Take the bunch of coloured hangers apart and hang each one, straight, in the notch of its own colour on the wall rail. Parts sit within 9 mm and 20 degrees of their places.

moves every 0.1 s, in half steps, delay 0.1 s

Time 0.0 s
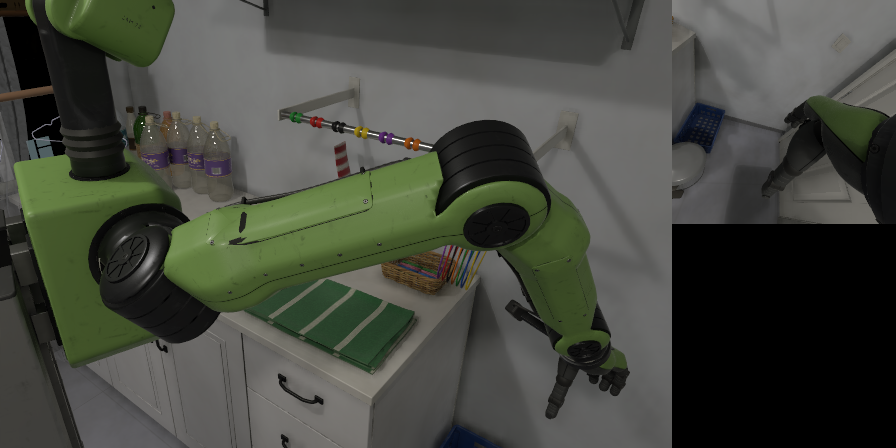C527 R594646387500600500584500555096t515488623i521606624m504606625r487607622e532543347

hold
Rt507504501i500503499m500501500
Rt537526501i501509496m500509499r500504499
Rt557557487i503525486m500522495r499513495
Rt549581466i505530479m500538483r497528485
Rt509586453i504527478m500535480r496530480
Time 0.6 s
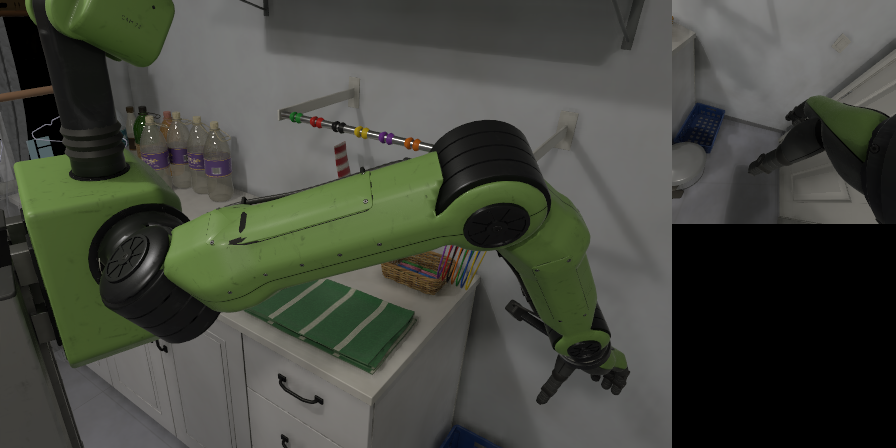C527 R594646387500600500584500555088t553513623i522616620m504617624r487612620e532543347

Rt485559465i503515485m501521484
Rt480530481i501505494m501508492r498509492
Rt490510494i500499500m500502497
Rt497503499i499483509m500491506r500496504
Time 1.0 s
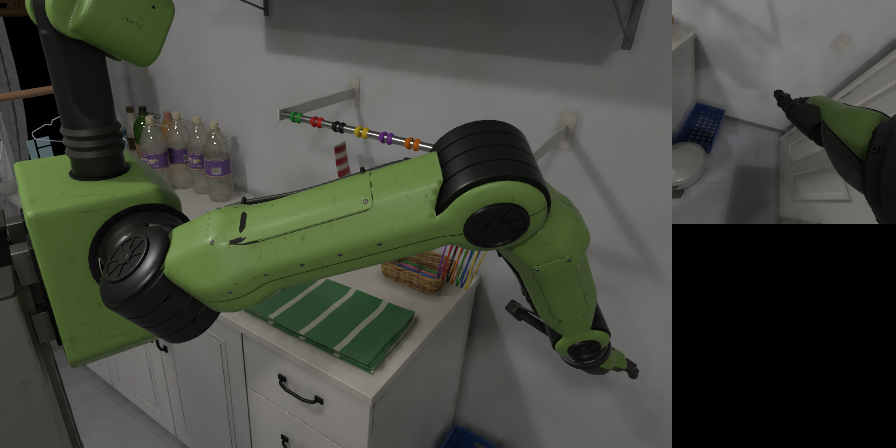C527 R594646387500600500584500555031t563599577i526639602m505651606r483642600e532543347

Rt502498502i498461509m500466514r502476513
Rt504495504i498450499m500444509r503453513
Rt504495503i498464492m500449496r503450502
Rt503497501r502465494
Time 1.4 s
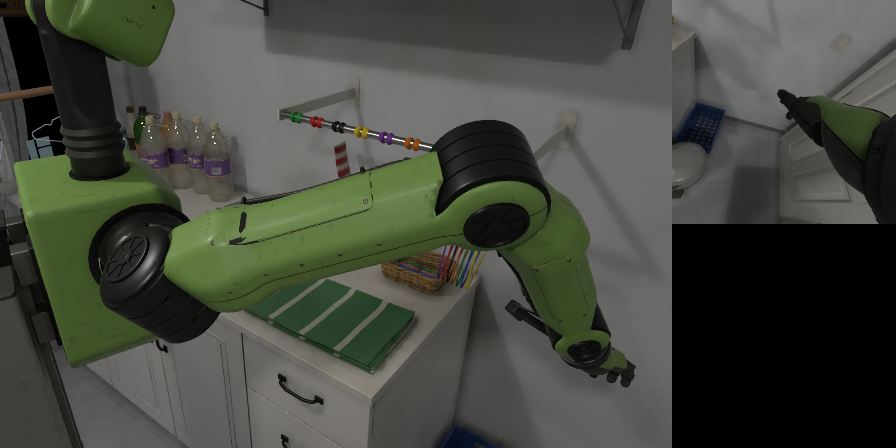C527 R594646387500600500584500555000t562599577i524597613m504614620r485616614e532543347

Ri500495497
Rt501499501m500497499r500493496
Ri500497498m500496498r500494497
R498498499499498497500i499479485m500476483r501476482
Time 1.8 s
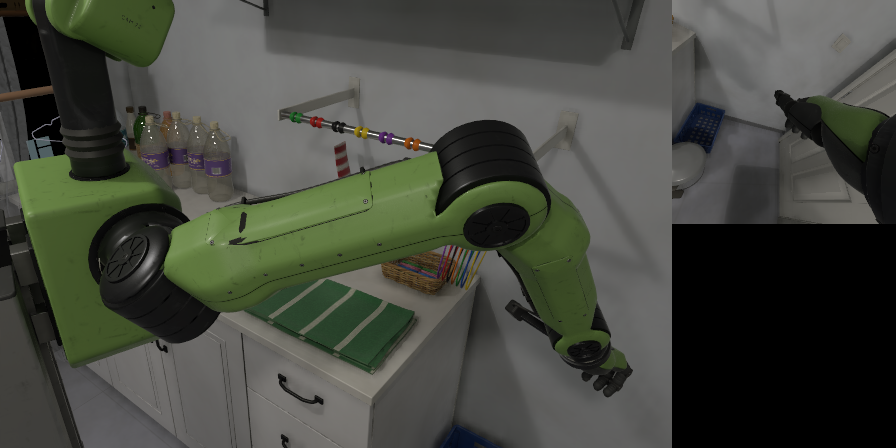C527 R594646387500600500584500555000t564596579i523581605m504585611r487580607e532543347

R497496497497494497500i500494496m500493495r500493495
R496492494496488494500t499500500i500496498m501496497r500496498
R493488491494482492500t497501500i500496497m501496497r500497497
R489484488492478487500i500495496m500494496r500495496
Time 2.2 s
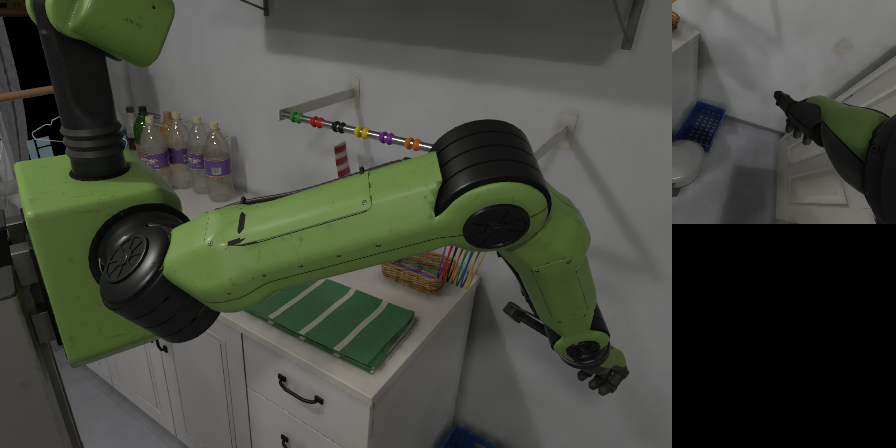C527 R593645386503600498581499559000t564596580i523570599m505573604r487567599e532543345

R489482488491474484500t496502499i500494496m500494495r500495496
R488482485489472483500t495502499i500495495m500494495r500495496
R488482485490472482500t495502499m500495495r501496496
R488482487490472480500t496502499i500497497m500496496r501497497
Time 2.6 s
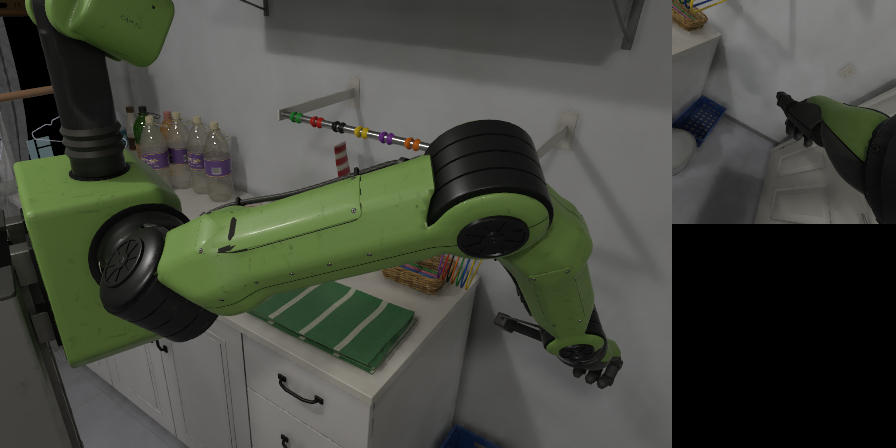C527 R591641383515599493568495573000t559598579i523562593m505564597r487560593e529541338

R489480488490472480500t497501499i500497497m500497497r500498497
R489482488490472480500m500497497r500498498
R490482486491474478500i500498498m500498497r500498498
R490482486491476476500t499500500i500498498m500498498r500499498
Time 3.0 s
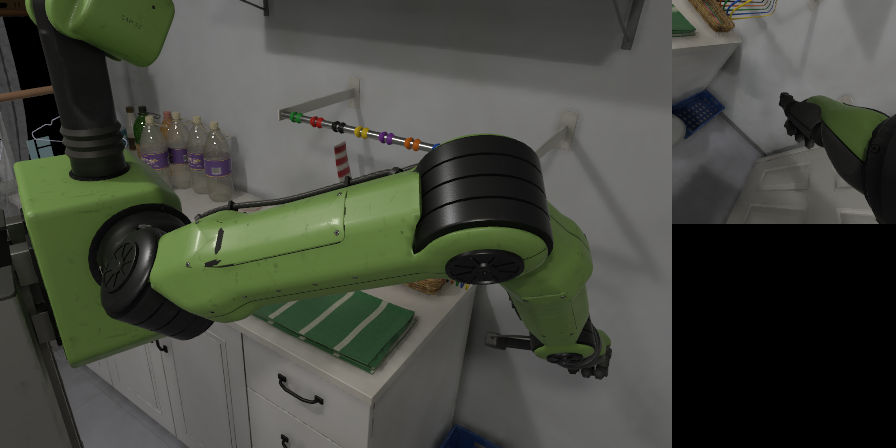C527 R590637380532594491550492586000t555600578i523558588m505559592r488556589e526541328

R490482486492476474500t508497502i500500499m500500499r500499497
R490482486493478472500t508497502i500501499
R490484486495480471500t507497501
R492484487495482471500t504498500
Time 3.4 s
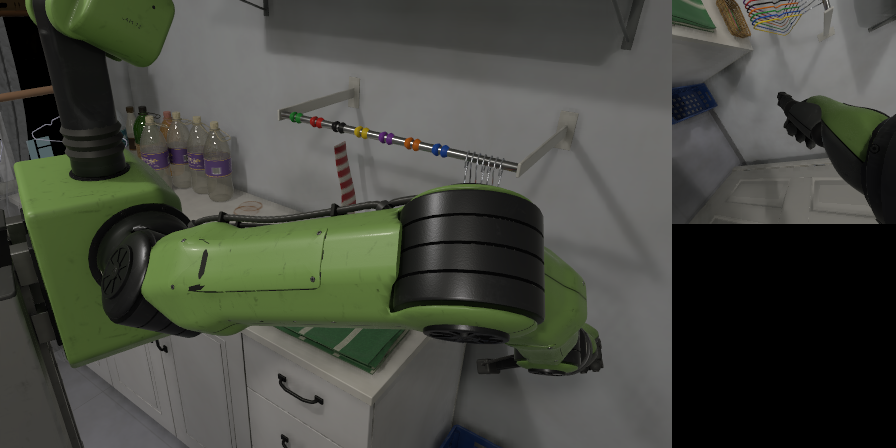C527 R588632377551586493532489594000t561597579i523557587m505558590r488555586e521546315

R493486489496484469500
R493486491495488466500
R494486494495490465500
R496486494495494465500
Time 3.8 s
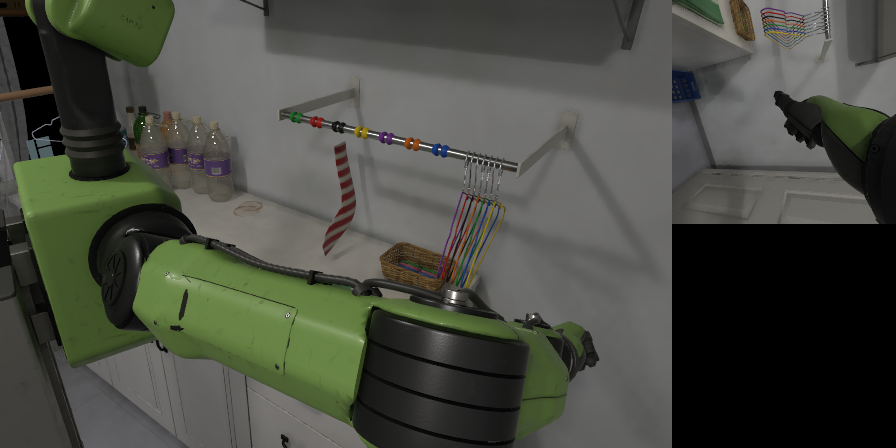C527 R588629375570571497518486597000t564596579i523558586m505558590r488554586e515558301

R498486495495498465500
R497486497494502464500
R498488499491506465500
R500488500490510467500
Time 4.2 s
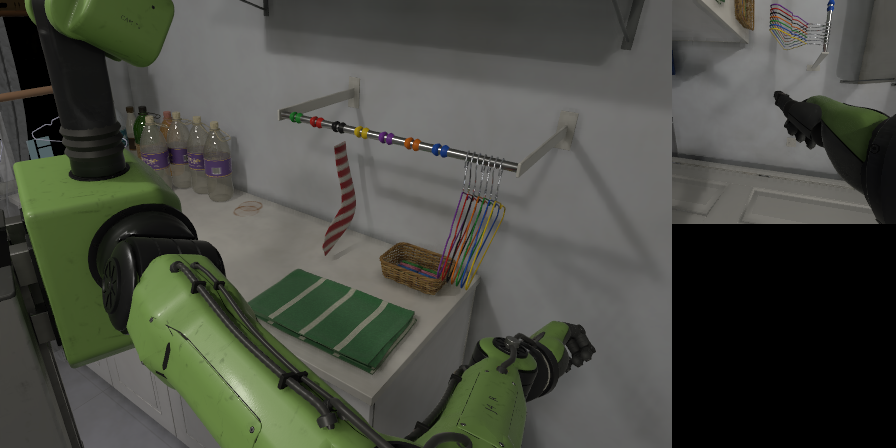C527 R587625373586550497512486598000t564596579i523558586m505558590r488554586e507580291

R502486501488514468500
R502486501482518473500
R503486503478520478500
R503486503476520483500
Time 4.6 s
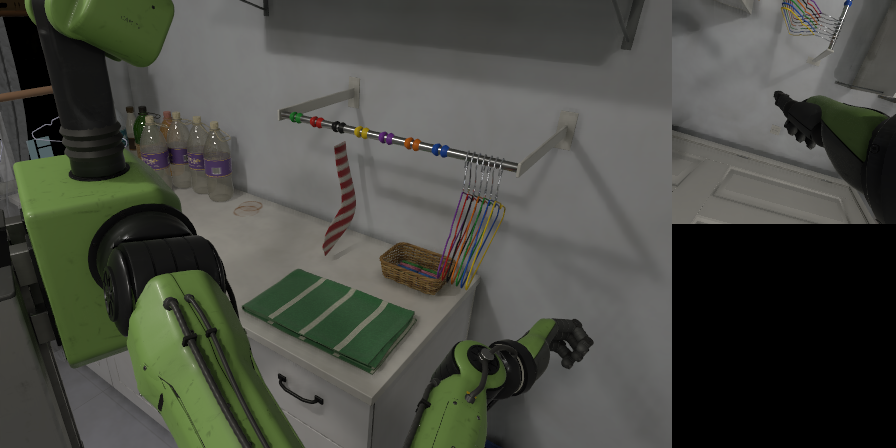C527 R588621372594529484519491598000t564596579i523558586m505558590r488554586e501608293

R504486506472520488500
R504486506468518493500
R506486506466516499500
R504484506465514503500
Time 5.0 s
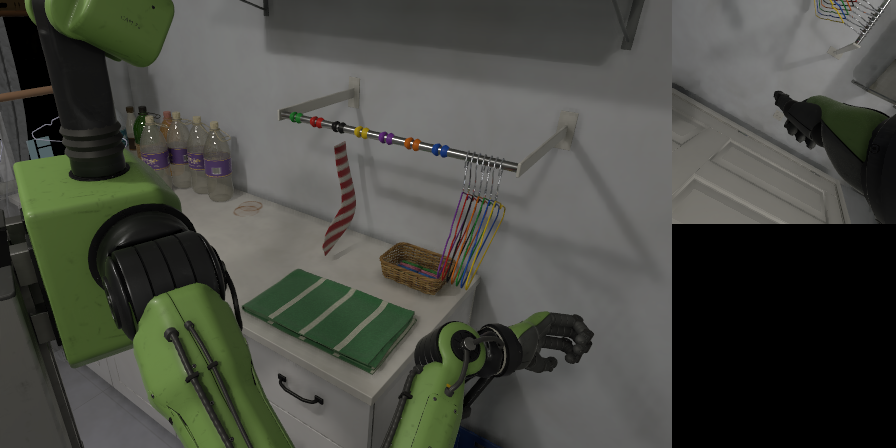C527 R589618372593515466533508594000t564596579i523558586m505558590r488554586e500630308

R504486506466510505500
R503486503466506507500
R504488501464504511500
R504488501466504513500
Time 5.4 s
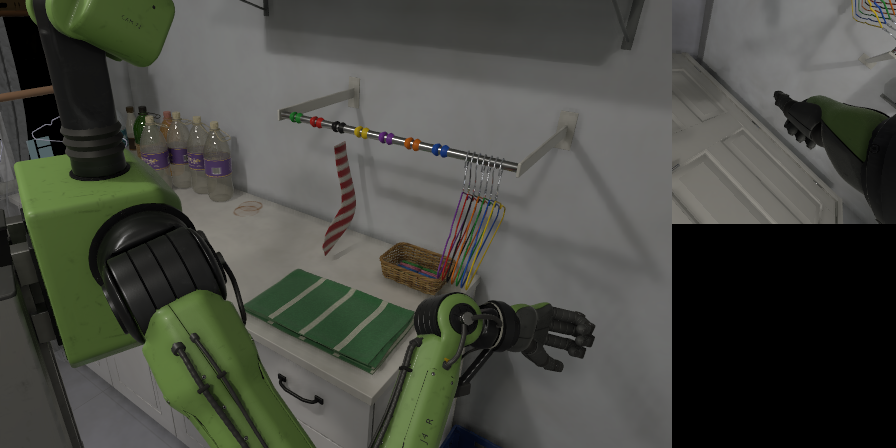C527 R589615373589508456539532586000t564595579i523558586m505558590r488554586e503640324

R504490501468502514500
R504490501468498514500
R504490499468496514500
R503490499468496514500
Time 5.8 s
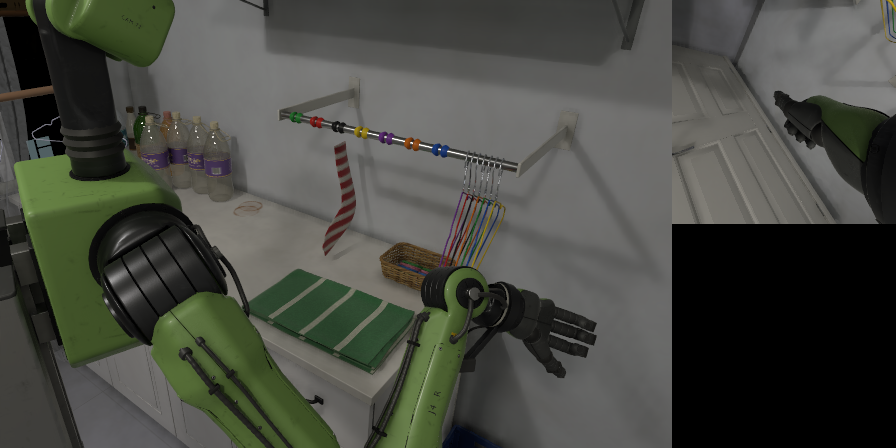C527 R590613374589505454535557574000t564595579i523558586m505558590r488554586e508641337

R503490499469494517500
R503490499469492517500
R503490499469492517500
R502490501471490517500
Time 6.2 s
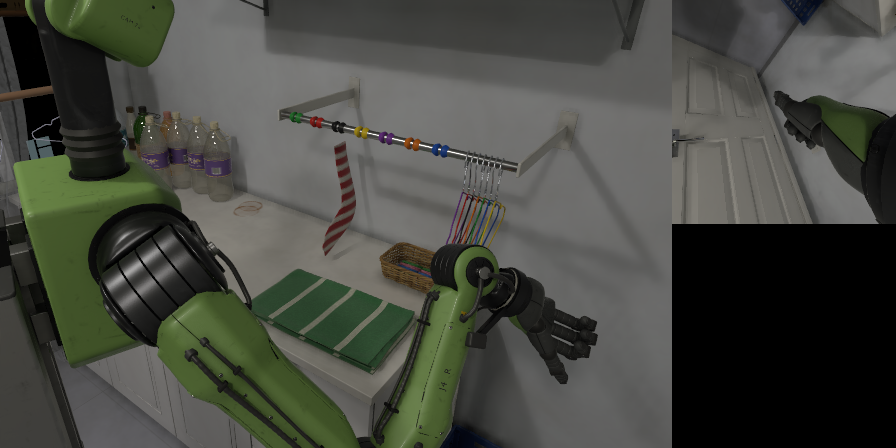C527 R591611374590505457524577559000t564595579i523558586m505558590r488554586e513639344

R500490500473490518500
R500490500475490517500
R499492502480490514500
R499494502483492511500
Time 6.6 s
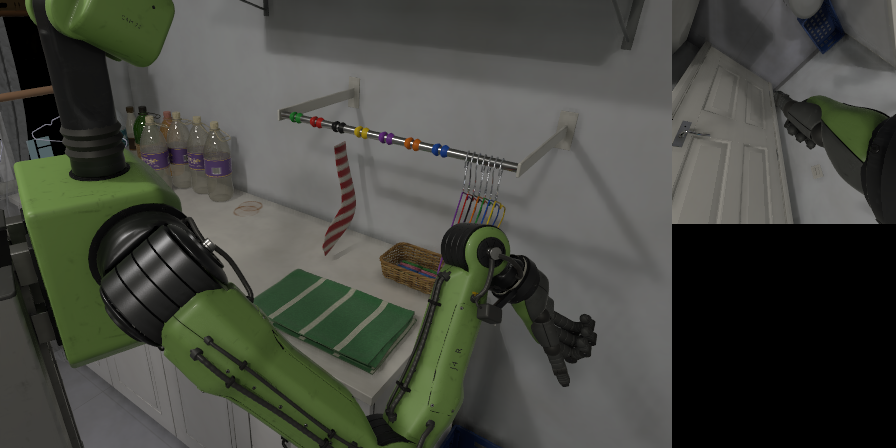C527 R591609374592508463510590543000t564595579i523558586m505558590r488554586e517636350

R497496501488494509500
R498496499494496506500
hold
R500500500
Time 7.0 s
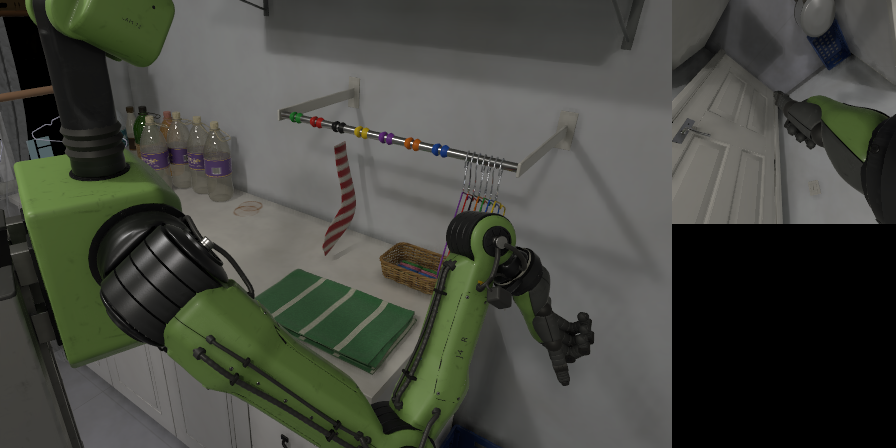C527 R591608375594511467501594535000t564595579i523558586m505558590r488554586e519634353

R500500500500500500500
hold
R500494500
R500480500e500482500
R500464500e498464499
R499454502e498456499
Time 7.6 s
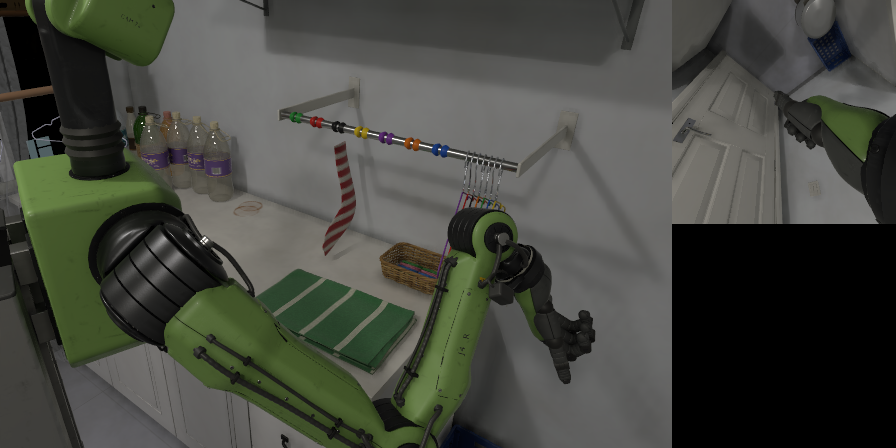C527 R591606375594511467501594534000t564595579i523558586m505558590r488554586e519633354

R497458501e498458499
R498466499e497466497
R500484500e497482497
hold
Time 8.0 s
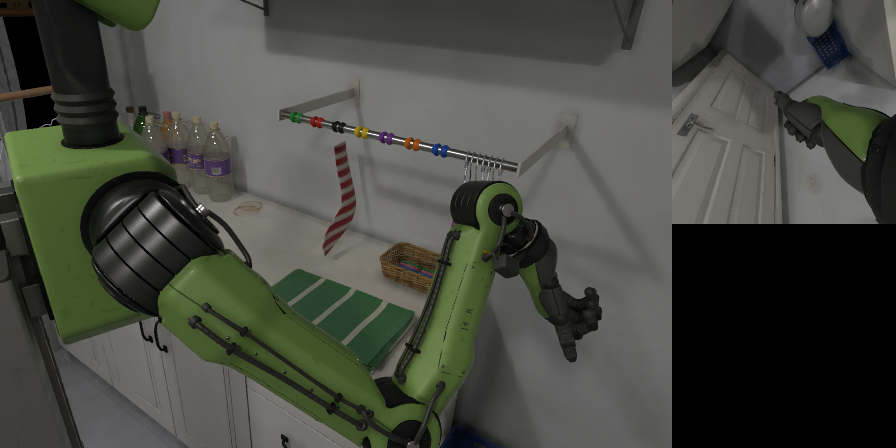C527 R591597375594511467501594534000t564595579i523558586m505558590r488554586e519623353

hold
R500498500
hold
hold
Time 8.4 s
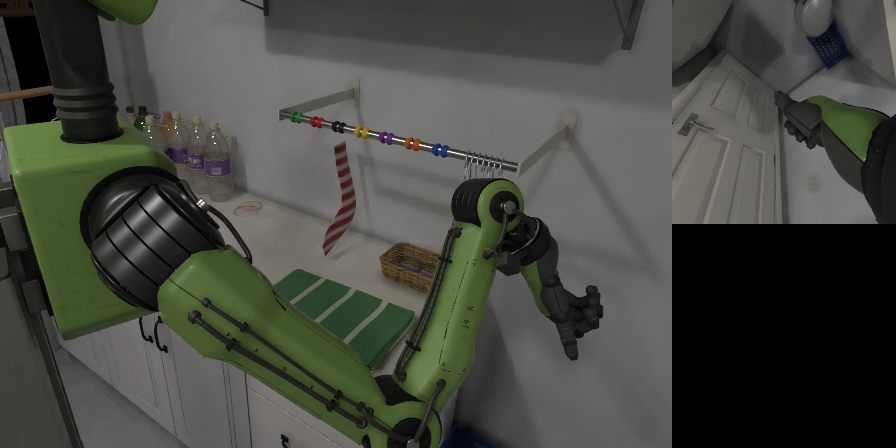C527 R591597375594511467501594534000t564595579i523558586m505558590r488554586e519623353

B500500502
B500500507
B500500513
B500500519
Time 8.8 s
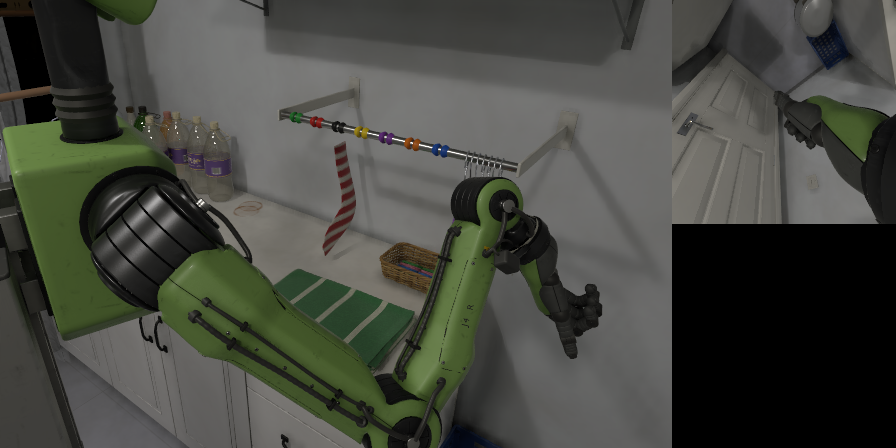C527 R591597376594511467501594534000t564595579i523558586m505558590r488554586e519623354

B500500525
R499500504 B500500531
B500500536
B500500541
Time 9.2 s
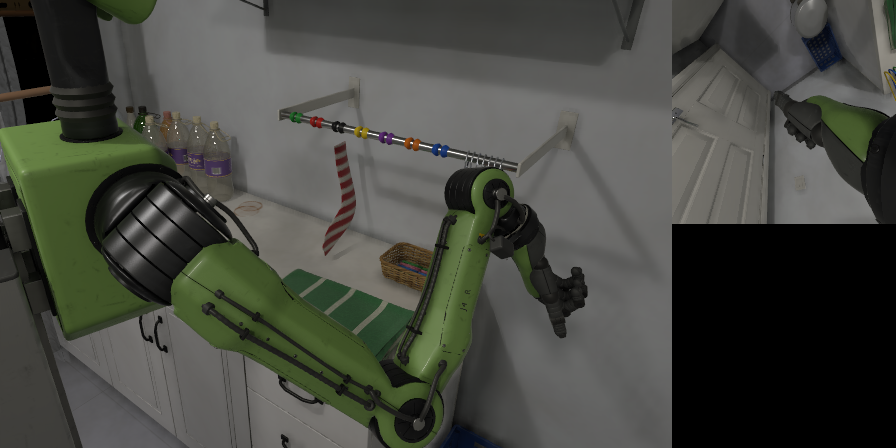C527 R591597388596511474498594535000t564595579i523558586m505558590r488554586e521623361

B500500545
B500500550
B500500555
B500500560
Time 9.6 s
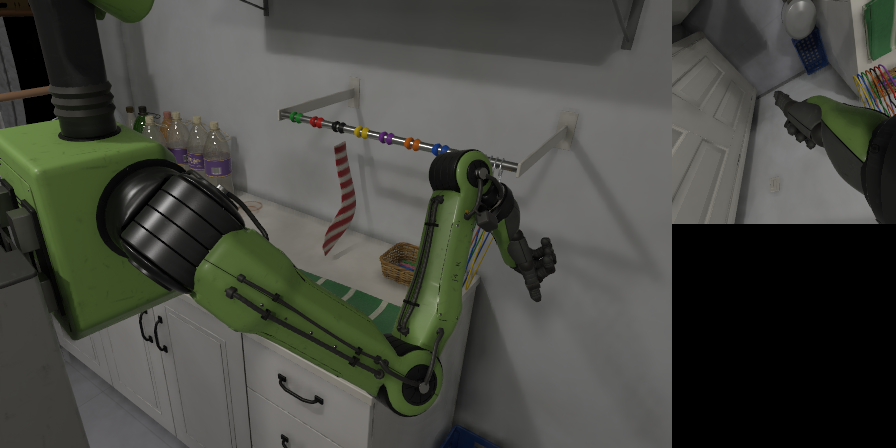C527 R589597412599511488493594534000t564595579i523558586m505558590r488554586e523623376

R499498502 B500500564
B500500568
R499500504 B500500571
B500500574
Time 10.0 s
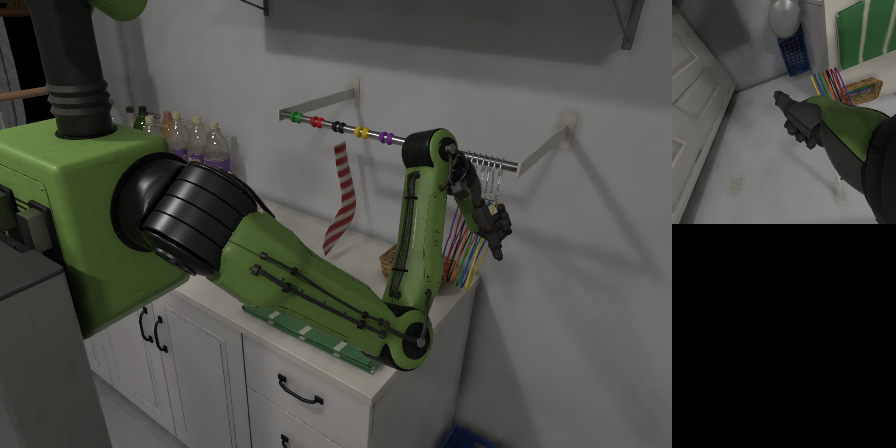C527 R581597444599511507487594532000t564595579i523558586m505558590r488554586e523623396

B500500577
B500500579
B500500581
B500500583
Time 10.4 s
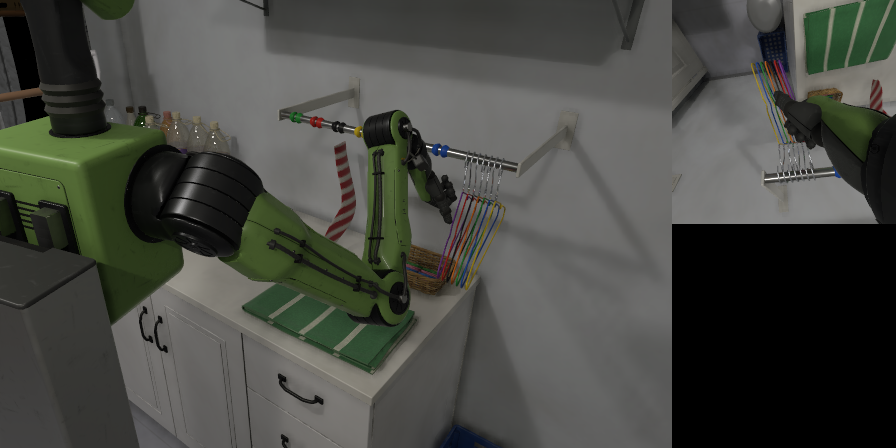C527 R563597480595512529480594528000t564595579i523558586m505558590r488554586e517623420

B500500585
B500500586
B500500587
B500500586
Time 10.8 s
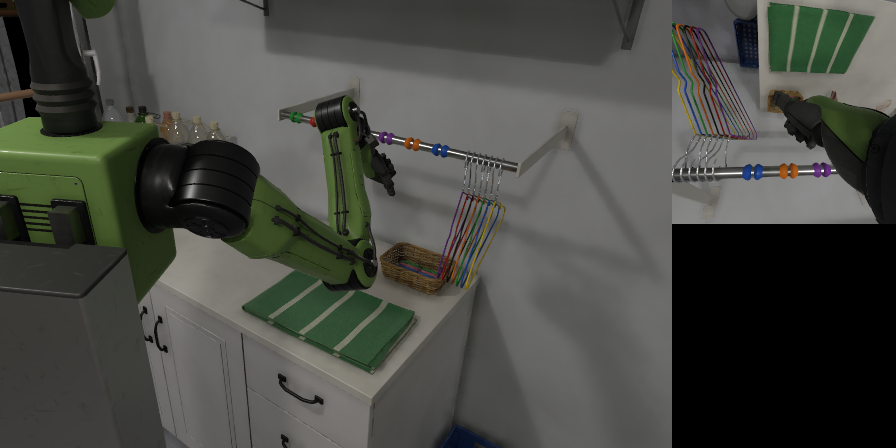C527 R534597514584512552473594522000t564595579i523558586m505558590r488554586e505623444

B500500586
B500500586
B500500585
B500500583
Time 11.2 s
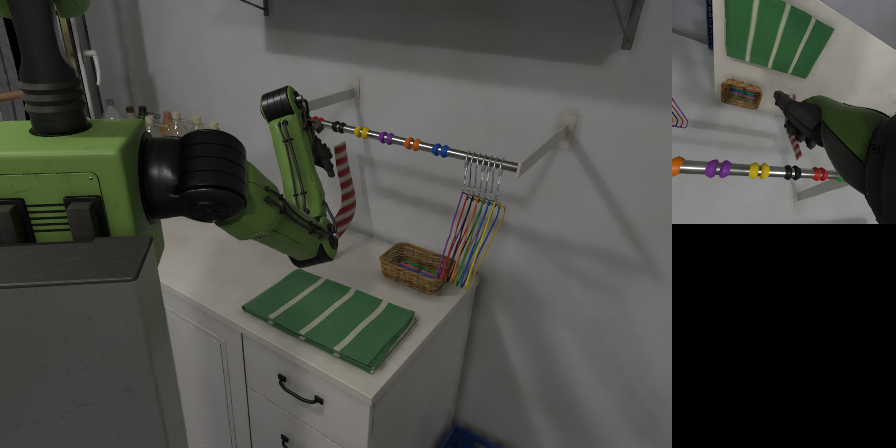C527 R496597539568512572468594515000t564595579i523558586m505558590r488554586e487623465

B500500580
B500500578
B500500577
B500500574
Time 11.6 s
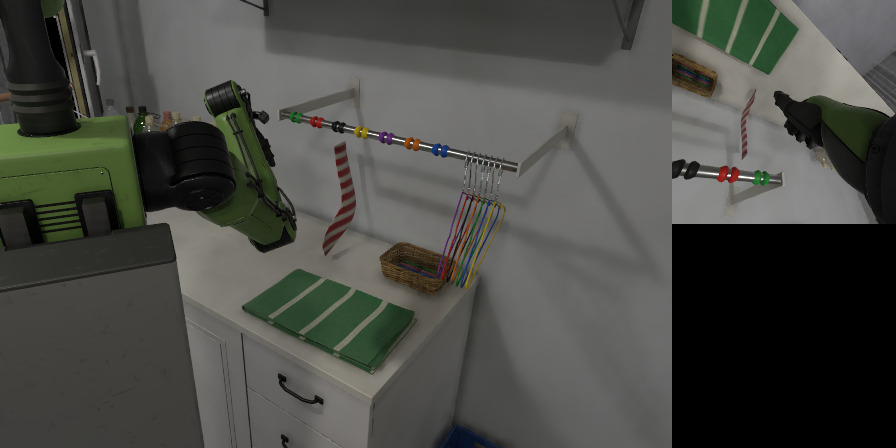C527 R456597554549512587466594507000t564595579i523558586m505558590r488554586e465623479

B500500570
B500500567
B500500563
B500500558
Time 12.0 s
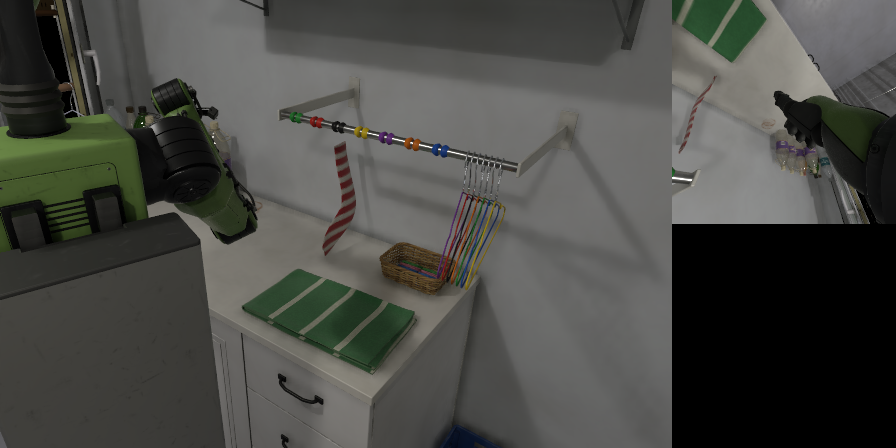C527 R419597558529512595465594499000t564595579i523558586m505558590r488554586e444623487

B500500553
B500500549
B500500544
R500500500 B500500539
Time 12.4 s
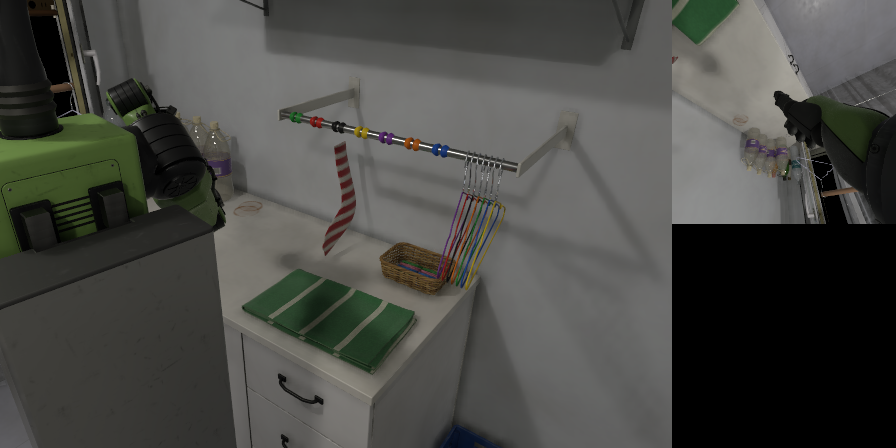C527 R390597556513512599466594493000t564595579i523558586m505558590r488554586e426623490

B500500534
R503500499 B500500529
B500500522
B500500517
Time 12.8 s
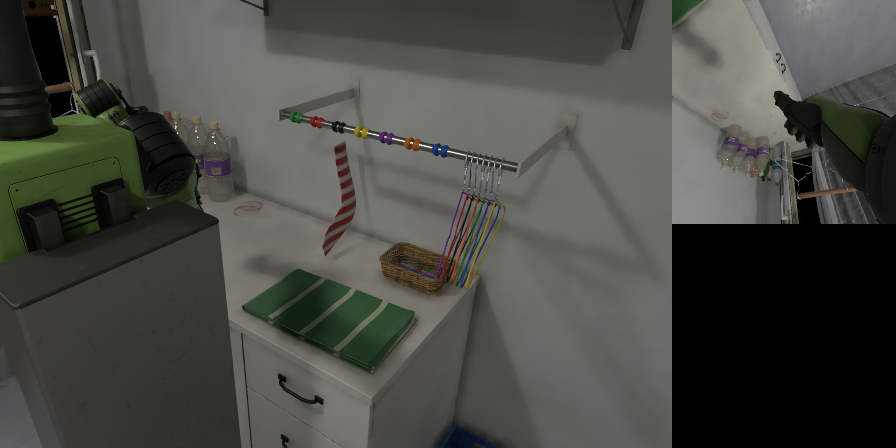C527 R372597552502511599467594490000t564595579i523558586m505558590r488554586e415623491

R502498501 B500500511
B500500505
R500500500 B505500501
B516500500
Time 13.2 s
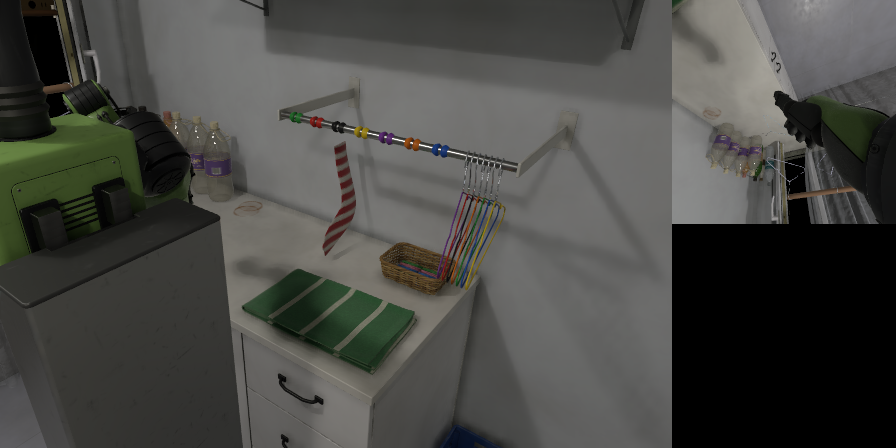C527 R367597551499511599467594489000t564595579i523558586m505558590r488554586e412623491

B530500500
B543500500
B553500500
B559500500
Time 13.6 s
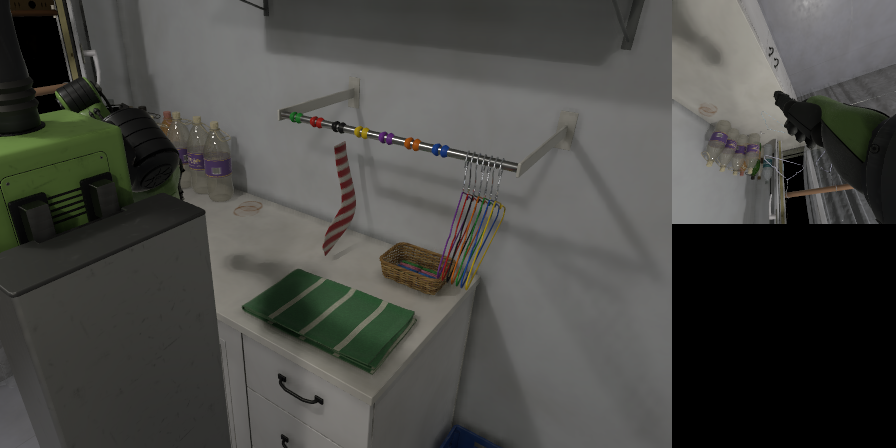C527 R358596557499511599467594489000t564595579i523558586m505558590r488554586e402623497

B560500500
B557500500
B551500500
B542500500
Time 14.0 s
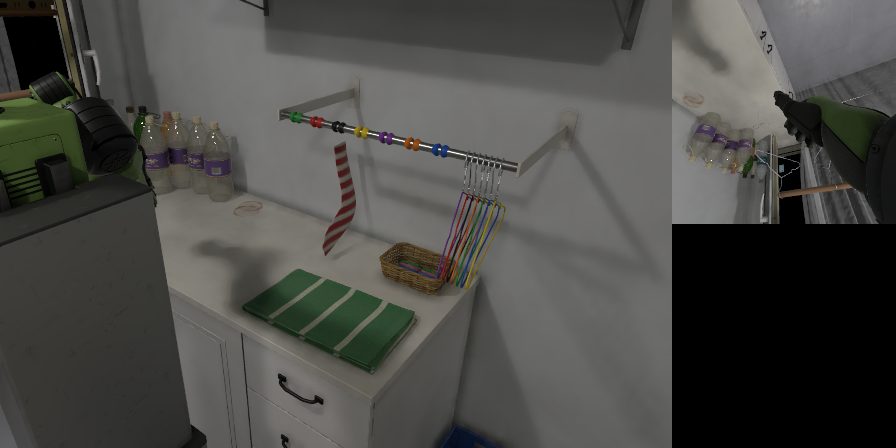C527 R336597573499512599467594489000t564595579i523558586m505558590r488554586e382623513

B529500500
B514500500
B503500497
B499500492
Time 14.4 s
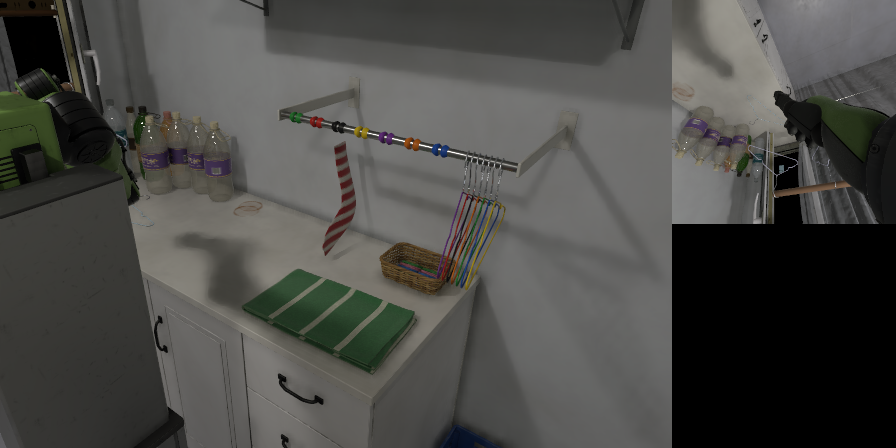C527 R325597582499512599468594489000t564595579i523558586m505558590r488554586e371623521

B499500484
B500500475
R496504505 B500500467
B500500461
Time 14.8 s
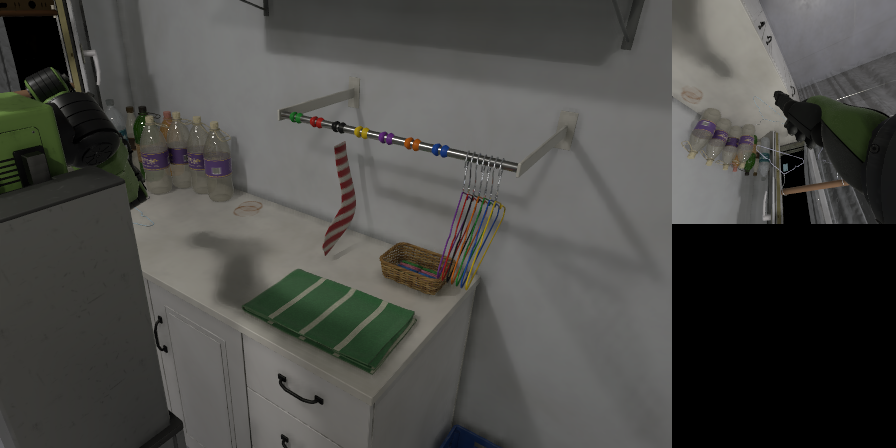C527 R334596582503511599467594490000t564595579i523558586m505558590r488554586e376623521

B500500454
B500500447
B500500442
R500500500500500500500 B500500437
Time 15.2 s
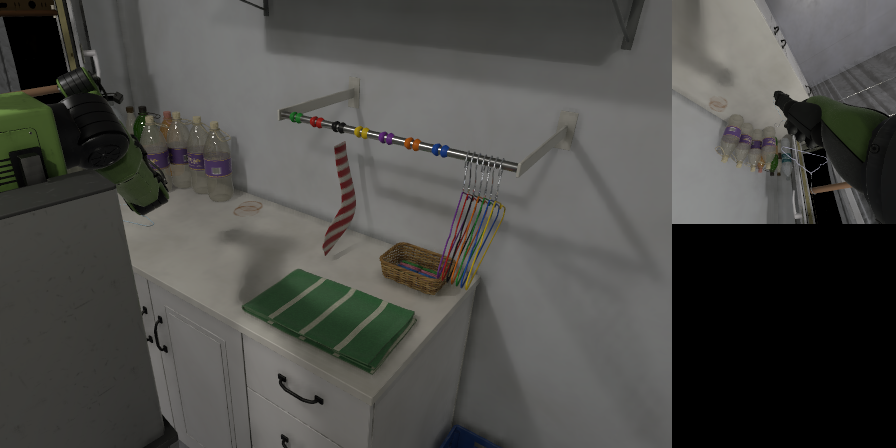C527 R357597587517511598466594495000t564595579i523558586m505558590r488554586e390623520

B500500432
B500500427
R503498499 B500500423
B500500420
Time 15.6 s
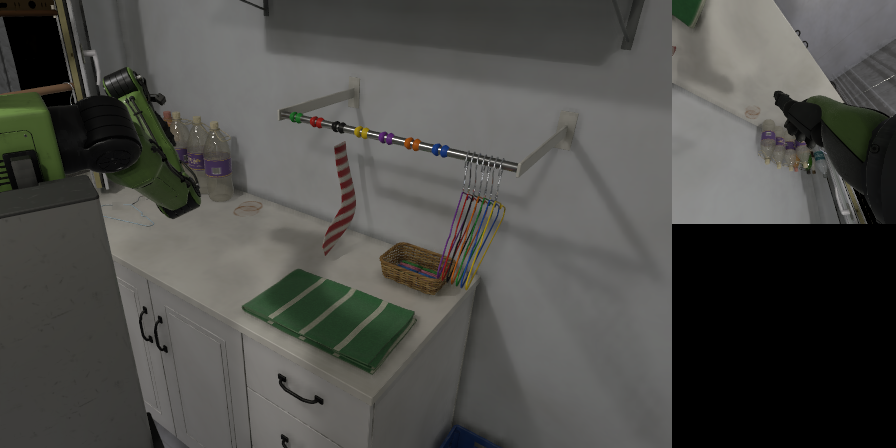C527 R392597588536511592466594502000t564595579i523558586m505558590r488554586e412623515

B500500419
B500500417
B500500416
R501500498 B500500416
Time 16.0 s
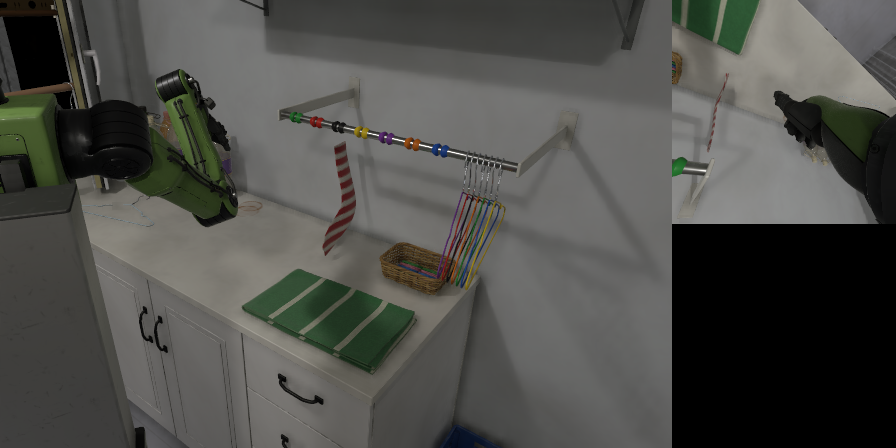C527 R434597579558511581467594510000t564595579i523558586m505558590r488554586e435623504

B500500416
B500500418
B500500420
B500500424
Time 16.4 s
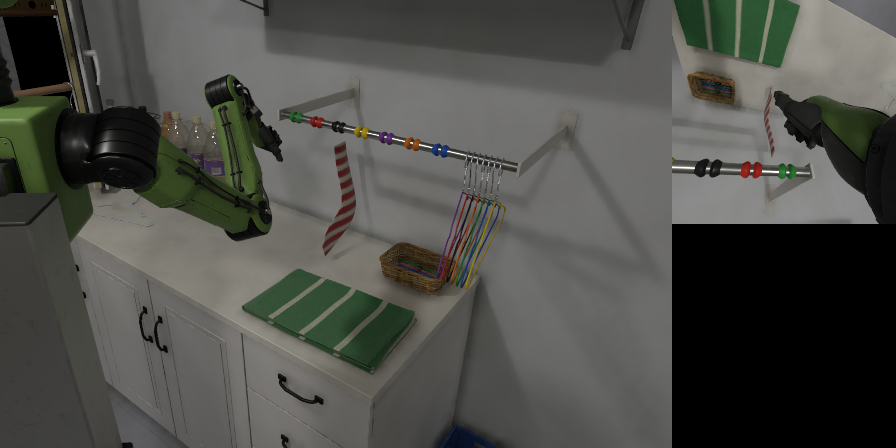C527 R474597559576511564471594518000t564595579i523558586m505558590r488554586e456623486

B500500428
B500500431
B500500436
B500500442
